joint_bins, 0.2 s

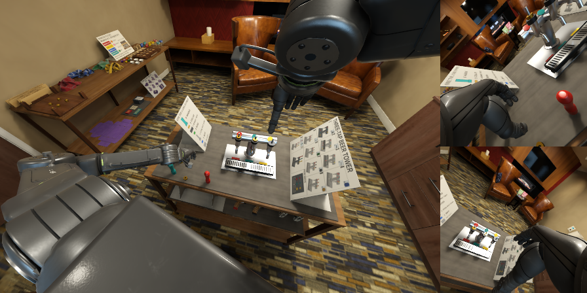R joints 149 9 -111 110 106 -67 94, 408 57 570, 0 0 -100, 100 0 0, 81, tips 13 -10 103, 18 89 104, 3 90 105, -11 90 102, -24 88 86. L joints -14 70 -20 117 20 -48 64, 405 371 160, 0 0 -100, -98 -20 0, 40, tips 12 -13 104, 20 -66 106, 5 -66 105, -8 -34 56, -18 -33 50. Torso joints 928. Base. Camera 119 40 774, 56 32 -77, 49 -87 0

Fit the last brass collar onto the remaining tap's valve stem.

128 128 128 128 128 128 128 255 128 128 128 128 128 128 128 128 128 128 128 128 128 128 128 113 111 132 110 103 136 145 128 128 128 128 128 128 128 128 128 128 128 128 128 128 128 128 128 128 128 128
